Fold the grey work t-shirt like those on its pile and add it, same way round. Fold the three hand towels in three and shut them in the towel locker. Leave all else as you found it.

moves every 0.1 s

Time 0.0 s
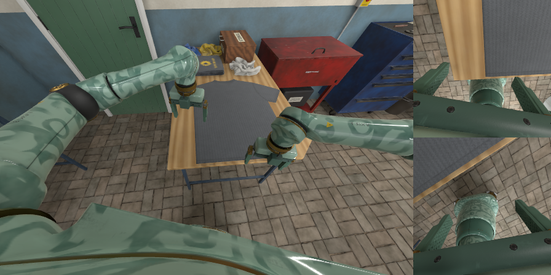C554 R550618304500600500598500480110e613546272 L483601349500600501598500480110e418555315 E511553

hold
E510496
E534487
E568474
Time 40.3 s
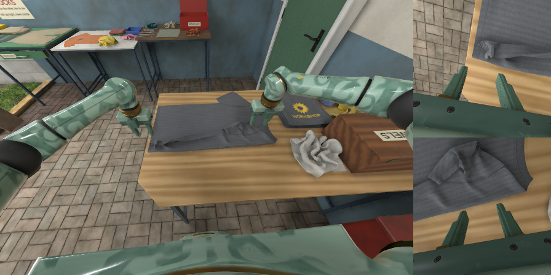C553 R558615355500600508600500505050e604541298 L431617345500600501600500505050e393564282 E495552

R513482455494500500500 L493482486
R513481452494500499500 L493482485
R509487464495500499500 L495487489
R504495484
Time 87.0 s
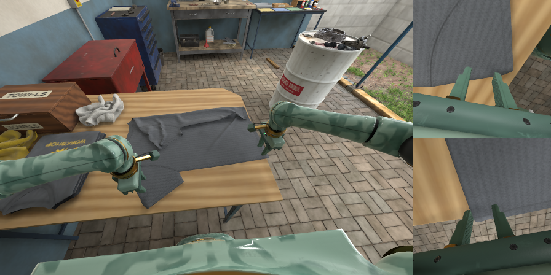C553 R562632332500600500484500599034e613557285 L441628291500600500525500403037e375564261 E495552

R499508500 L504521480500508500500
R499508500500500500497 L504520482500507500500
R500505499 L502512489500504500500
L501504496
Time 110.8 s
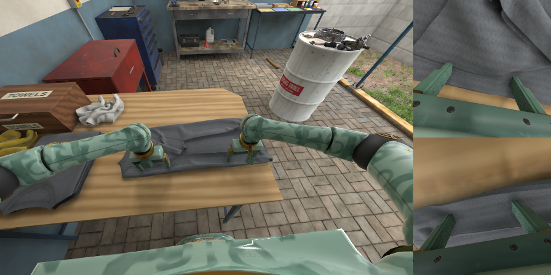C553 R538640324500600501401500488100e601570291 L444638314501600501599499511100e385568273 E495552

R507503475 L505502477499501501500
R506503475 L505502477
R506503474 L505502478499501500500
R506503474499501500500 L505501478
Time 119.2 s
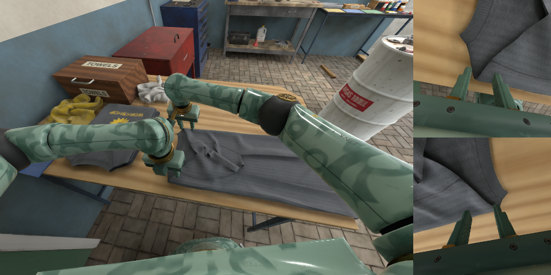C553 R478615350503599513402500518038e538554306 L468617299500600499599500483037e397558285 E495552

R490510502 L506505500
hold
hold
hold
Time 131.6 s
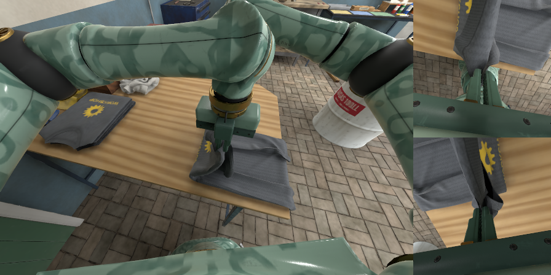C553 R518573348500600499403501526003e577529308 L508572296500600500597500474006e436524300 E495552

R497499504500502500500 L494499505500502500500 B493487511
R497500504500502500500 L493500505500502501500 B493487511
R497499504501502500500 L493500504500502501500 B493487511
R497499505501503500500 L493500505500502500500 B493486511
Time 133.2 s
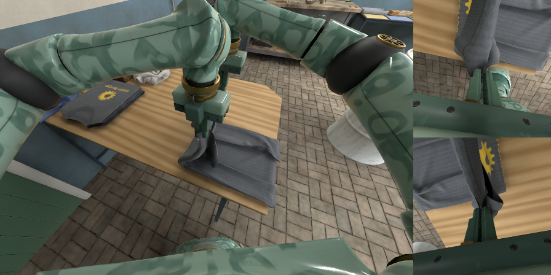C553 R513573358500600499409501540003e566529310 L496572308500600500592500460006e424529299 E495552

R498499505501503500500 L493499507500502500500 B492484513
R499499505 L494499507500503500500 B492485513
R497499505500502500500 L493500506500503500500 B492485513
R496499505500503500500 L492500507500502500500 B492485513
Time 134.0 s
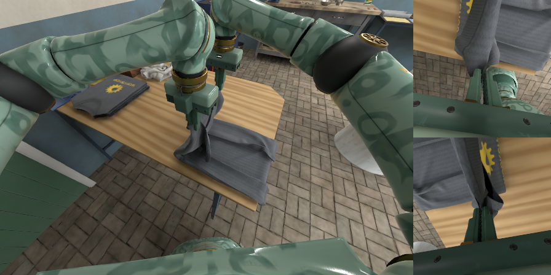C553 R511573362500600499412501547003e559528310 L490572314499600500589500454006e420530299 E495552

R498499506 L494500506500503500500e497507500 B492485512
R498499505500502500500 L495500506 B493486512
R498499505500502500500 L495500506500502500500 B493487511
R498499505500503500500 L494499507500502500500 B493487511
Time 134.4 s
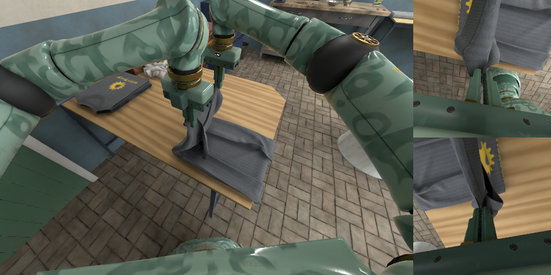C553 R511573365500600499413501550003e556528310 L488572317500600499587500451006e419532298 E495552

R498499504 L495499506501502500500 B493487511
R499499504501502500500 L495499506501502500500 B494487511
R499500504501502500500 L495500506500502500500 B494488510
R498500504500502500500 L495500506500502500500 B494488509
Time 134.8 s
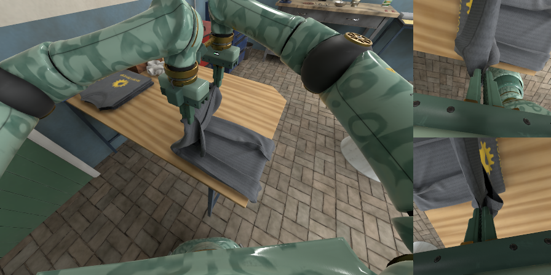C553 R510573367500600500415500553003e553528310 L485572320500600500585500448006e418533298 E495552

R498499504500502500500 L496500504500502500500 B494489509
R499499504 L497499504500502500500 B494490509
R499499503500501500500 L496499505 B495490508
R499500503500502500500 L496499505500501500500 B495490508
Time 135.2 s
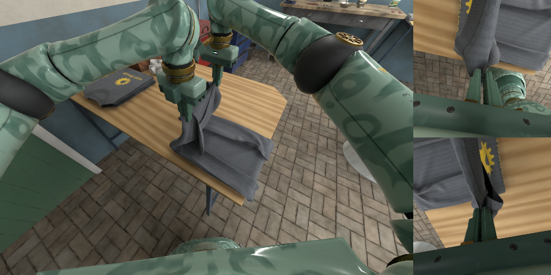C553 R510573369500600499416501555003e550528310 L484572323500600500584500446006e418534298 E495552

R500499504 L497500504500502500500 B495491508
R499499503500501500500 L497500503 B496492507
R498499502501501500500 L497499503500501500500 B496493506
R499500502501502500500 L497499504500501500500 B496493506
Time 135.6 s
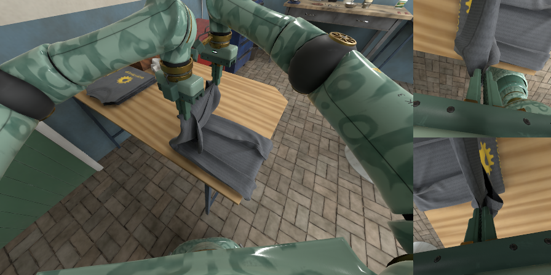C553 R509573370500600500417500556003e547528309 L483572324500600500583500444006e417534298 E495552

R501499502 L498499503 B497494506
R500499502 L498499502 B497494505
L498500502500501500500 B497495504
R500499501500501500500 L499500502 B498496504
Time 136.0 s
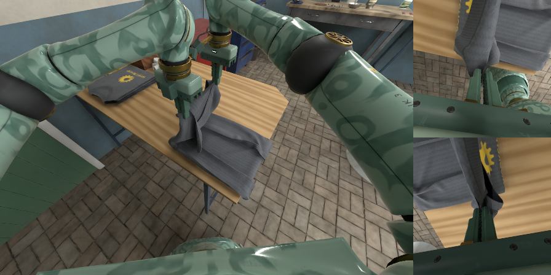C553 R509573371500600500418500557003e545528309 L482572326500600500582500443006e417535298 E495552

R500499501 L499499501 B498496503
L498499501 B498497502
R500499500 B499498502
L499499500500501500500 B499498501
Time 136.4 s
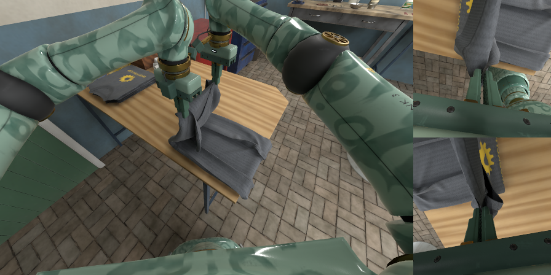C553 R509573371500600500418500558003e544528309 L481572326500600500582500443006e417535298 E495552

hold
R501500499500501500500 L501500498
R502499497 L501500497 B500500501
R502499496 L501500497 B500499501
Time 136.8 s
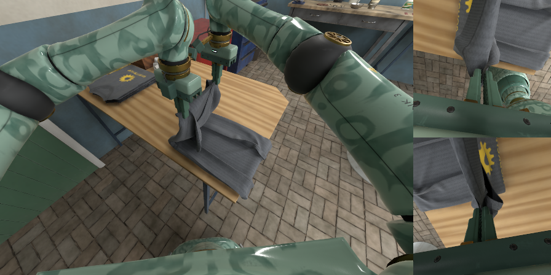C553 R509573371500600500419500558003e545528309 L482572326500600500582500442006e417535297 E495552

R502499496 L501499497 B500498501
R502500497500501500500 L501499498500501500500 B500498502
B500498503
R500499499 B500497503
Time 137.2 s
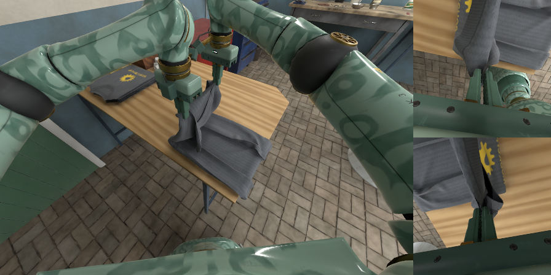C553 R510573370500600500419500559003e548528309 L482572326500600500581500441006e417535297 E495552

B500497503
R501499499500501500500 L500499500500501500500 B500496503
B500495504
R500499499500501500500 L498499500500501500500 B499495505
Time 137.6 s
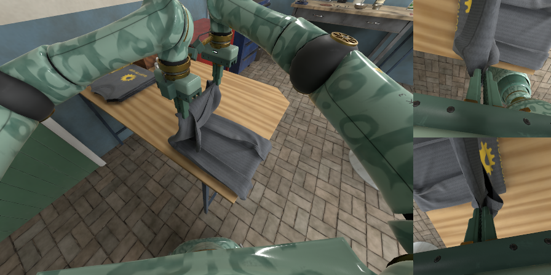C553 R510573370500600500420500560003e548528309 L481572326500600500580500441006e417535297 E495552

B499495505
R501499499500501500500 L499499499500501500500 B500494505
L499500500 B500494506
R501500500500502500500 L499500501500502501500 B499493506
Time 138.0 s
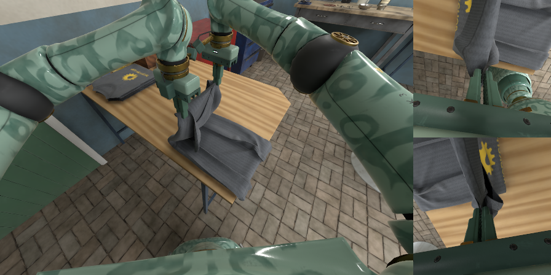C553 R510573370500600500421500561003e548528309 L481572326500600499580500439006e416535297 E495552

R500499498 L498499500 B499493506
R501498498500501500500 L499499499501501500500 B499493507
R501499499500501500500 L498499500500501500500 B499492508
R500500499500502500500 L497500501500502500500 B500491508
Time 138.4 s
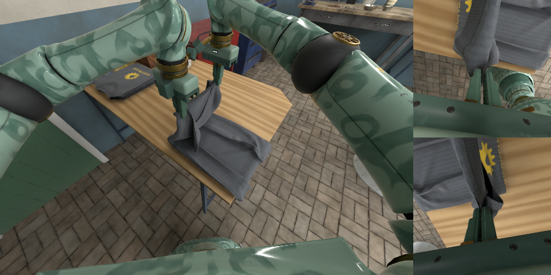C553 R510573370501600500422501563003e548528309 L480572327500600500578500438006e416535297 E495552

L498499501500502500500 B500491508
R501499499500502501500 L498500501500502500500 B499490509
R500499498500502500500 L498499500 B499490509
R501499498500502500500 L498499500500502500500 B499490509
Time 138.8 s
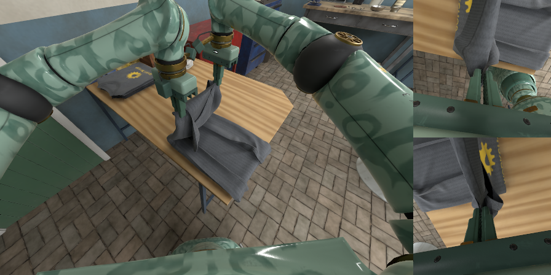C553 R510573369500600500424500565003e549528309 L479572327500600500576500436006e415536297 E495552

R501499499500502500500 L497499501500502500500 B499489510
R501499499500502500500 L497500501500502500500e499505500 B499488511
R501499499500502500500 L498499501500502500500 B499488511
R501500499500502500500 L498500501500502500500 B499488511
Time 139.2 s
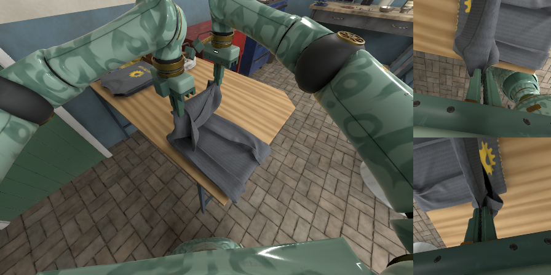C553 R511573369500600500426500567003e550528309 L478572328500600500574500433006e415537297 E495552

R500499498500502500500 L497499501500502500500 B499488511
R500499498500502500500 L497499501500502500500 B499487511
R501499498500502500500 L497499501500502500500 B499487512
R501499498500503500500 L498500501500503500500 B499487512
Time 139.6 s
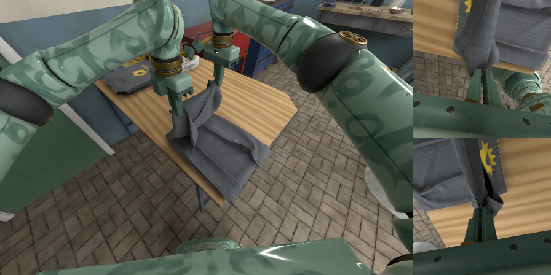C553 R511573369500600500428500570003e551528309 L477572329500600500572500431006e414537297 E495552

R500499499500503500500 L497500501500503500500 B499487512
R500499499500502500500 L497499501500502500500 B499486513
R501500498500502500500 L497499502500502500500 B499485513
R501499498500503500500 L497499502500503500500 B499485514
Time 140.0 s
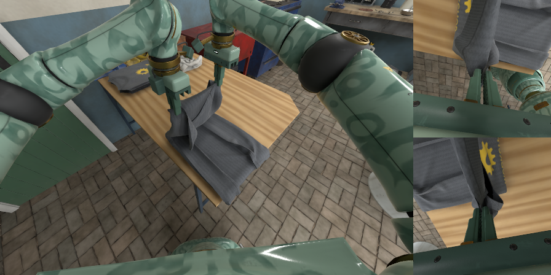C553 R511573368500600500431500573003e552527309 L475572330500600500569500428006e414538297 E495552

R501499498500503500500 L497500501500503501500 B499485514
R500499498500503500500 L496500501500503500500 B499485514
R501500498500503500500 L497499502500503500500 B499484514
R502499499500503500500 L498499502500503500500 B499484514
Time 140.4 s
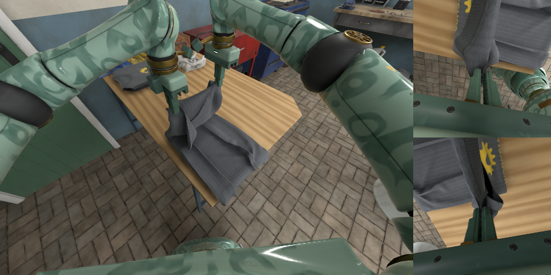C553 R511573368500600500435500576003e553527309 L474572331500600500566500425006e413538297 E495552

R501499499500503501500 L498499502500503500500 B498484515
R501499498500503500500 L496500502500503500500 B498484515
R500499497500503500500 L496499502501503500500 B499484515
R501499498500503500500 L497499502501503500500 B499483515
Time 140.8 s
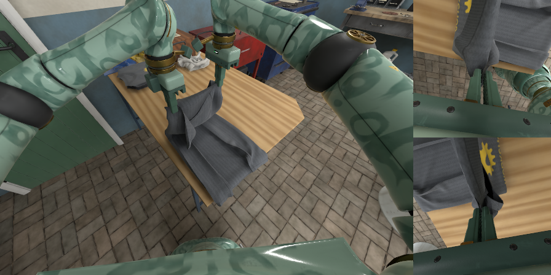C553 R512572367500600500438500579003e554527310 L473572332500600500562500422006e413539297 E495552

R501500499500503500500 L497500503500503500500 B499483515
R501499498500503500500 L497499502500503501500 B499483516
R500499498500503500500 L497499502500503501500 B499483516
R500499498500503500500 L496500502500503500500 B499483516
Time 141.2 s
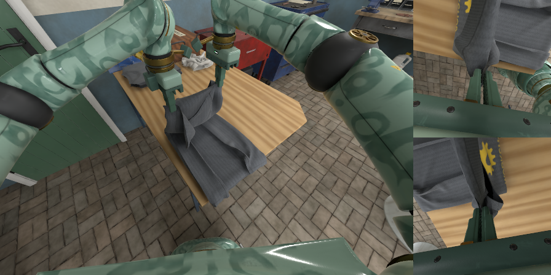C553 R512573367500600500442500581003e555527310 L471572333499600500559500419006e413539297 E495552

R501499498500503500500 L497500503500503500500 B498482516
R501499498500503500500 L497499503500503500500 B498482516
R501499498500503500500 L498499502500503500500 B499483516
R500499498500503500500 L496499503500503500500 B499483516
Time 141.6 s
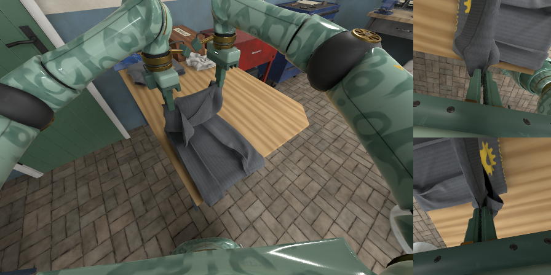C553 R512573366500600500446500584003e555527310 L470572335500600500555500416006e412540297 E495552

R500500498500503500500 L496500503500503500500 B499482516
R501499498500504500500 L497499502500503500500 B499482516
R502499498500503501500 L498499503500503500500 B498482516
R500499498500503500500 L496500503500503500500 B498482517
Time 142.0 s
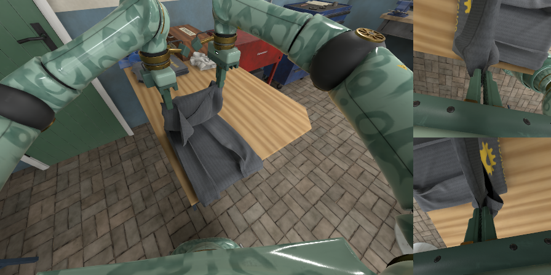C553 R512573366500600500450500586003e557527310 L469572336500600500551500414006e412541297 E495552

R500499498500503500500 L497499503500503500500 B499482517
R500499498500503500500 L497499503500503500500 B499482517
R502500498500503500500 L498500503500504500500 B499482517
R501499498500504500500 L497499503501504500500 B499482516
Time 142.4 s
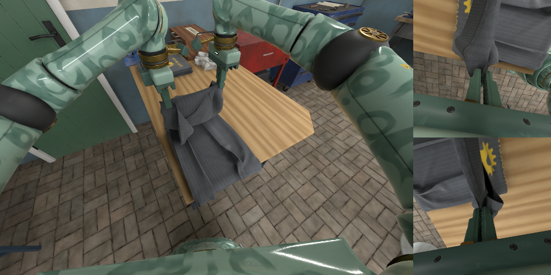C553 R512573365500600500454500589003e558526309 L467572338500600500546500411006e412541297 E495552

R500499498500504500500 L497499503501503500500 B498481516
R500499498500503500500 L498500503500503500500 B498482516
R501499498500503500500 L498499503500503500500e503504500 B499482517
R500499498500503500500 L497499503500503500500e503504500 B499482516
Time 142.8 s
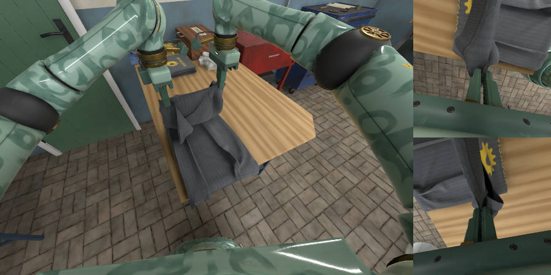C553 R512573365500600500459500591003e558526309 L466572340500600500542500409006e413543297 E495552

R500500498500503500500 L497500503500503501500 B499482516
R501500498500503500500 L498500503500503501500 B499483516
R501499498500503500500 L498499503500503500500 B499483516
R500499498500503500500 L497499503500503500500 B498483516
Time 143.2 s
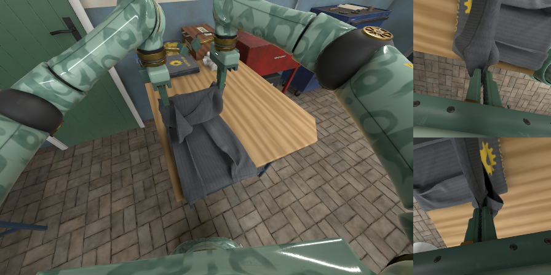C553 R513573364500600500463500593003e559526309 L465572341500600500538500407006e414543297 E495552

R500499498500503500500 L497499503500503500500 B498483516
R501499497500503500500 L498499503500503500500 B499483515
R500499498500503500500 L498500503500503500500 B499483515
R501500499499503500500 L498500504500503500500 B499483515
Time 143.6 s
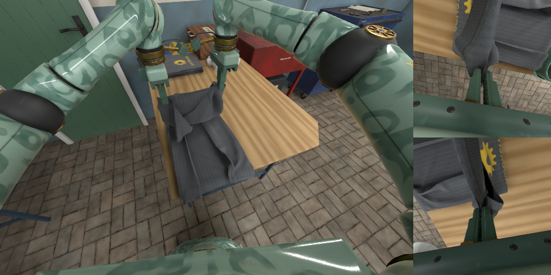C553 R513573364500600500467500594003e560526309 L464572343500600500533500406006e414544297 E495552

R500499498499503500500 L498499503501503500500 B499483515
R500499498500503500500 L498499503501503500500 B499484515
R500499498501503500500 L498500503500503500500 B499484515
R500499498500503500500 L498499503500503500500 B499485514
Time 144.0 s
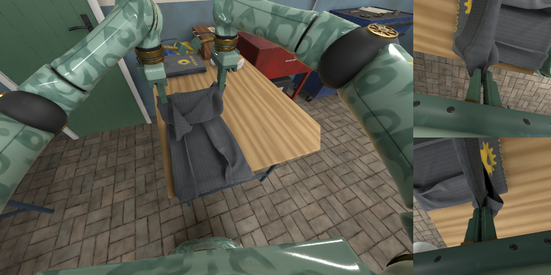C553 R513573363500600500471500596003e560526309 L463572345500600500529500404006e415545297 E495552

R500499498500503500500 L499499503500503500500 B498485514
R500499498500503500500 L499499503500503500500 B498485514
R501499498500503500500 L498499502 B499485514
R501500498 L498499503500502500500 B499485513
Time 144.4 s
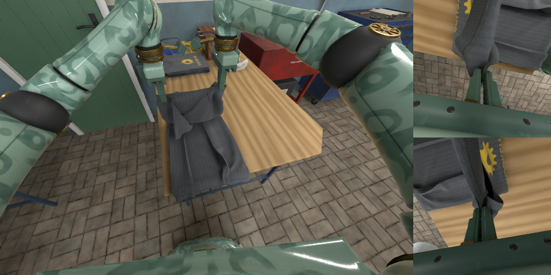C553 R513573363500600500476500597003e561525309 L463572346500600500526500403006e416545297 E495552

R500500499500502500500 L498500503500503500500 B499485513
R500499498500503500500 L499499502501503501500 B499486513
R500499498500503500500 L499499502501502501500 B499487512
R499499498500502500500 L498499503500502500500 B499487512
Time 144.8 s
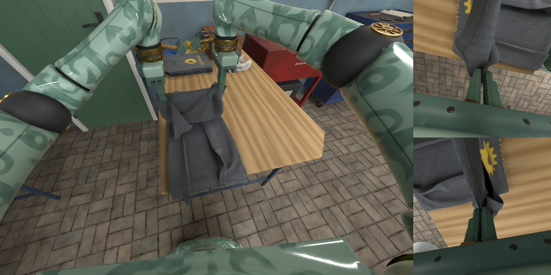C553 R513573362500600500479500598003e561525309 L462572347499600500522500402006e417545297 E495552

R500499498500502500500 L499500503500502500500 B499487512
R500499498500502500500 L499499503500502500500 B499487512
R501499498500502500500 L499499502500503500500 B499488511
R500499499500502500500 L499499502 B499488511
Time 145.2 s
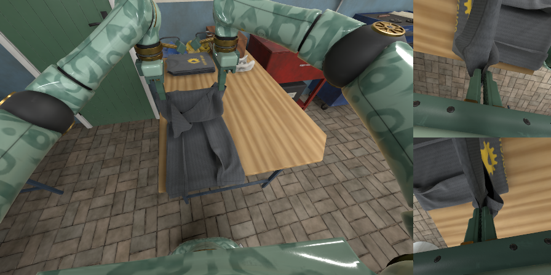C553 R513573362500600500482500598003e562525309 L462572349500600500518500402006e418545298 E495552

R500499499500502500500 L499500502500502500500 B499489510
R500499498500502500500 L499500502500502500500 B499489510
R500499498500502500500 L499499502500502500500 B499489510
R500499498500502500500 L499499501500502500500 B499490510
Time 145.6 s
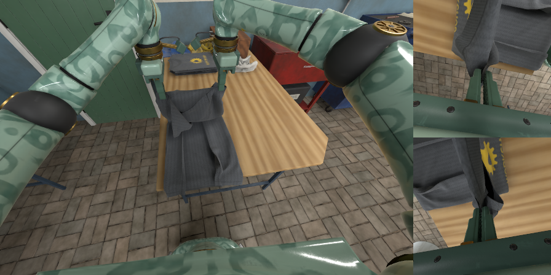C553 R513573361500600500485500599003e562524309 L461572350500600500515500401006e419545298 E495552

R500499499500502500500 L499499501 B499490509
R500499499500502500500 L499500502501501500500 B500491508
L500499502501502500500 B500491508
R500500499500501500500 L499500502500502500500 B499491508
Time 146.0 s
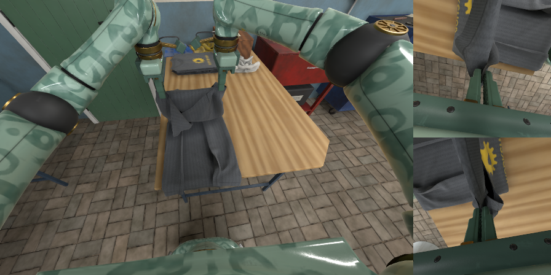C553 R513573361500600500488501599003e562524309 L461572351500600500513500401006e420546298 E495552

R500500498500502500500 L499499501 B499492507
L500499500500501500500 B499493506
R500499499500501500500 L499499501500502500500 B500493506
R500499499500501500500 L499500501 B500493507
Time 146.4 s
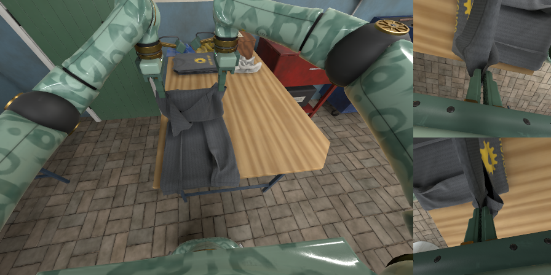C553 R513573361500600500490500599003e563524309 L461572352500600500511500401006e421546298 E495552

R500499499 L500499501500501500500 B499494506
R500499498500501500500e501496499 L500499500 B499494505
R500499498 L499499500 B500495505
R500500499500501500500 L499500501500501501500 B500496504
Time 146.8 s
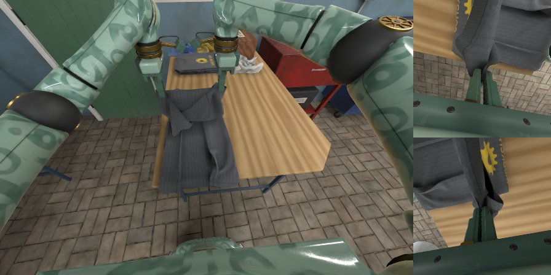C553 R513573361500600500491500600003e563523309 L460572352500600500510500400006e421546298 E495552

R500500500500501500500 L499500501 B500496504
L500499500500501500500 B500496503
B499497503
R500499499500501500500 L500499500 B499497502
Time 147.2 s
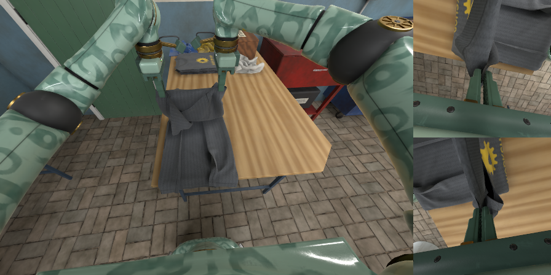C553 R513573361500600500492500600003e563523309 L460572353500600500508500400006e421546298 E495552

L499499500 B500498502
B500498502
hold
hold
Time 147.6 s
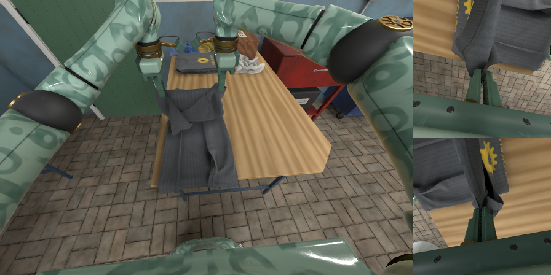C553 R512573361500600499493501600003e563523309 L460572353500600500508500400006e422546298 E495552

hold
hold
hold
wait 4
R500508489504500500500 L500507490504500500500e484508495
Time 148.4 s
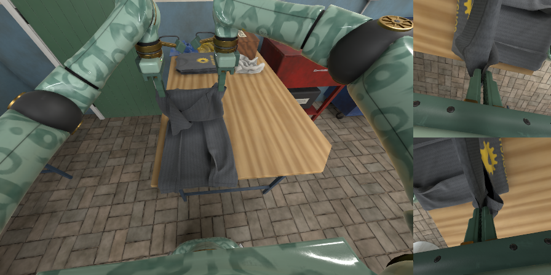C553 R512573360500600500493500600003e563523309 L461572353500600500508500400006e422546298 E495552

R500516478507500501500 L500516481507500501500e472514491
R501519473508500501500 L499520477508500501500e469515488
R501519474508500501500 L500520478508500501500e472512488
R500520475508500501500 L500519479508500500500
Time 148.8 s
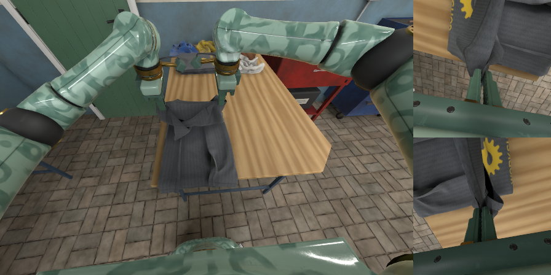C553 R512582350499599513493487599003e575525308 L460581344498599513508513401006e410551294 E495552

R501520475508499501500 L500519478508500500500
R501518476508499501500 L500518479508500501500
R501518476508500501500 L500519479508501501500
R501518476508500501500 L501519480507500501500
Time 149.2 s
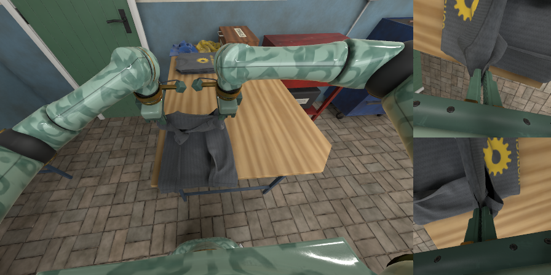C553 R513590340498597526493474596003e582528306 L460589335498597526507526404006e403560288 E495552

R502518476507500501500 L500519479507500501500
R502517477506500500500 L501517479506500501500
R503518477505500500500 L502517479505500500500
R502518477505500500500 L502518480505500500500
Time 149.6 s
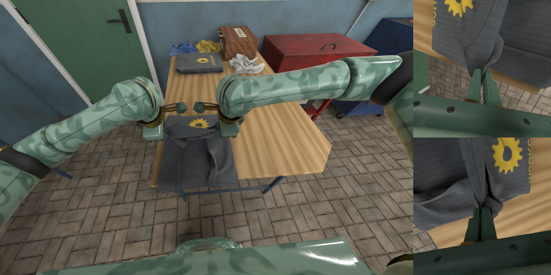C553 R514598330497594534493465594003e586532305 L461597327498594534508534406006e398567282 E495552

R502518477504500500500 L502518480505500501500e496518487
R502517476504500500500 L501517480504500501500e497517487
R502517477505500501500 L501516480504500501500
R502517478505500500500 L501517480504500501500
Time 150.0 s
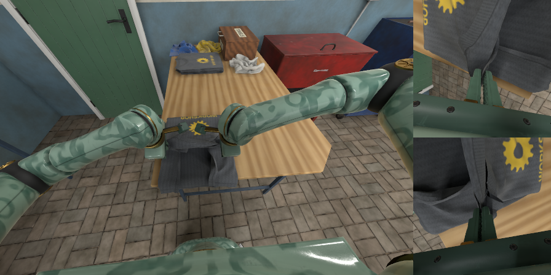C553 R514606321496591541493459591003e586536306 L462604318497591541507541409006e397574277 E495552

R503517478504500500500 L502517480505500501500
R502516479504500500500 L502516481505500500500
R503516478505500500500 L501516482504500500500
R502516479505500500500 L501516482504500501500
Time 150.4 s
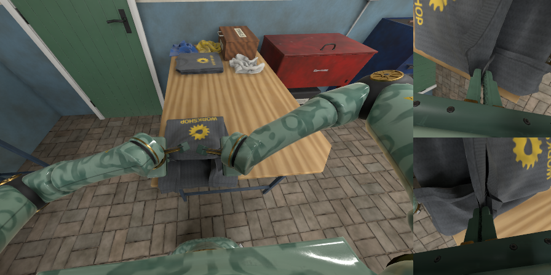C553 R515613311496588547493452588003e583541306 L462612310497588547507547412006e395581271 E495552

R502515480504500500500 L501515483504500501500
R502509488 L501508489503500500500
R501502495501500500500
L500500499
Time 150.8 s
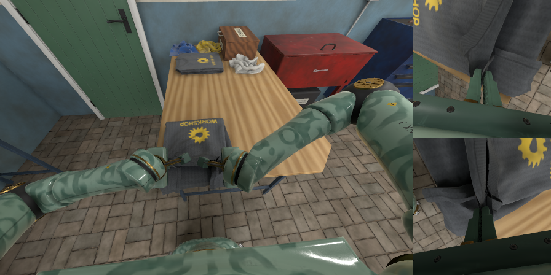C553 R515616307496587550493450586003e581545307 L463615307497586550507550414006e395584267 E495552

R500500500
hold
hold
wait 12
R501500493495500500500 L500501493495500500500
